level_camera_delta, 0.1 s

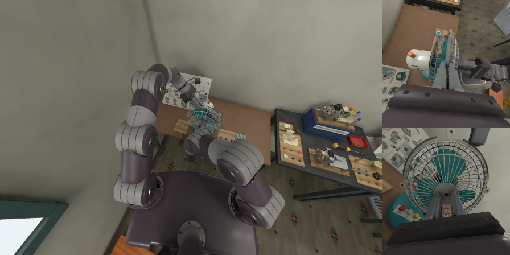R 69 688 463, 32 0 95, 48 -86 -16, 24. L 43 561 528, 61 77 -19, -31 1 -95, 8. Base. Camera 903, 0 83 55, 100 0 0

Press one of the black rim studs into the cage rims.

R501500513500500500501 L498500497498501501492 B500500500
